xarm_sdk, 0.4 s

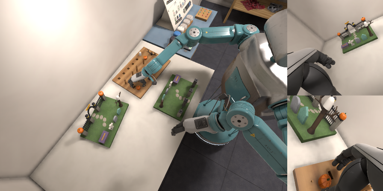R 741 -130 65, 0 0 -100, 99 -11 0, 57, tips 15 11 125, 21 83 126, 4 83 125. L 548 257 323, 0 0 -100, -100 0 0, 96, tips 15 12 123, 21 -106 124, 4 -106 125. Base. Camera 729 392 941, -2 -45 -89, -100 9 -2
right.set_servo_cartesian([740.9, -130.4, 64.7, 180.0, 0.1, 83.5])
right.set_gripper_position(508)
right.move_thumb(14.7, 10.7, 124.7)
right.move_index(21.3, 83.1, 125.8)
right.move_middle(3.7, 82.8, 125.3)
left.set_servo_cartesian([547.6, 256.5, 322.6, 180.0, 0.0, -90.0])
left.set_gripper_position(850)
left.move_thumb(15.2, 12.0, 123.1)
left.move_index(21.2, -105.7, 124.2)
left.move_middle(4.1, -106.2, 125.3)
base.move(0.0, 0.0, 0.0)

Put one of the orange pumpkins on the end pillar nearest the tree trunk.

right.set_servo_cartesian([740.5, -131.8, 33.8, 180.0, 0.0, 83.5])
right.set_gripper_position(373)
right.move_thumb(14.8, 17.8, 124.7)
right.move_index(21.2, 75.3, 125.8)
right.move_middle(3.7, 74.2, 125.4)
base.move(0.1, 0.2, 0.0)
